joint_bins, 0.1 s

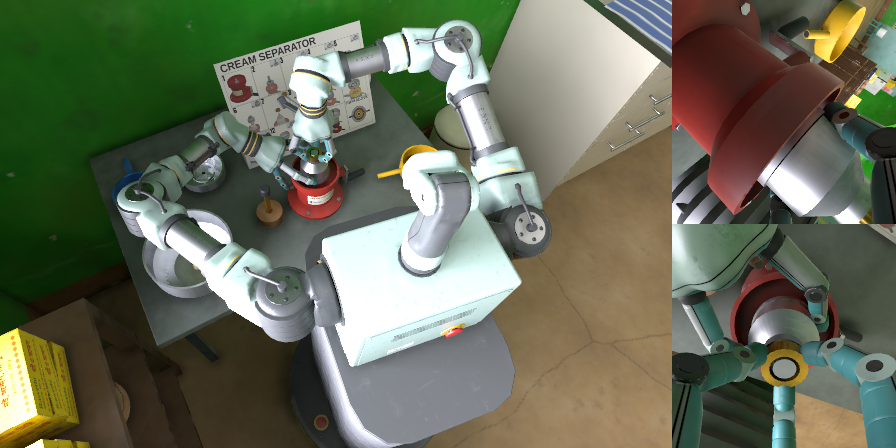R joints 111 6 -102 95 -99 96 -39, 443 44 199, 0 -1 -100, 7 -100 1, 28, tips 0 -22 146, 20 11 146, -18 11 145. L joints 80 39 -95 88 -56 76 -50, 450 54 121, -39 -78 -49, 67 -60 43, 117, tips 0 44 153, 97 -56 128, -36 -25 149. Torso joints 285. Base. Camera -196 236 1055, 45 -18 -88, -33 -94 3

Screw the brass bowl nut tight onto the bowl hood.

127 128 129 127 126 130 168 23 128 129 127 127 127 126 129 128 126 128 128 128 128 128 128 128 183 128 128 128 128 128 128 128 128 128 128 128 128 128
